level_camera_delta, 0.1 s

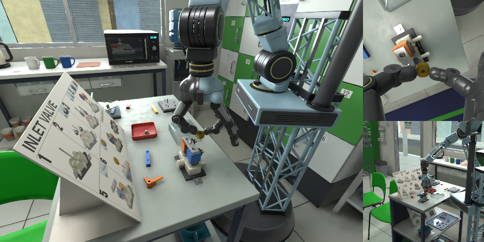R 64 296 442, 7 100 -1, 99 -7 -14, 18, tips 0 -22 158, 30 104 173, 0 19 160, -30 95 176. Camera 427, 1 50 86, 100 -2 0

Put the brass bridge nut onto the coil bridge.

R477500496500486500485t500504498i500504497m500493496r500500500
